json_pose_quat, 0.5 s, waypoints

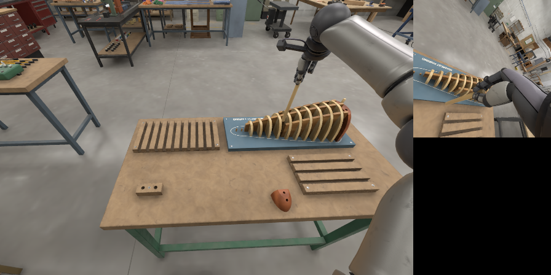R 632 -315 388, 0 -2 -100, 87 -50 2, 1, tips 12 32 104, 20 41 105, 5 50 105, -8 36 47. Base. Camera 130 1 652, 69 -2 -72, -3 -100 0
{"arm": {"position": [0.632, -0.315, 0.388], "rotation": [0.012, 0.866, 0.501, -0.005], "gripper": 0.001, "thumb": [0.012, 0.032, 0.104], "index": [0.020, 0.041, 0.105], "middle": [0.005, 0.050, 0.105], "ring": [-0.008, 0.036, 0.047]}, "base": [0.000, 0.000, 0.000]}

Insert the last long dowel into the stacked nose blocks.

{"arm": {"position": [0.634, -0.319, 0.387], "rotation": [0.010, 0.864, 0.504, -0.004], "gripper": 0.000, "thumb": [0.011, 0.041, 0.101], "index": [0.019, 0.041, 0.104], "middle": [0.004, 0.041, 0.101]}, "base": [0.028, -0.090, 0.002]}
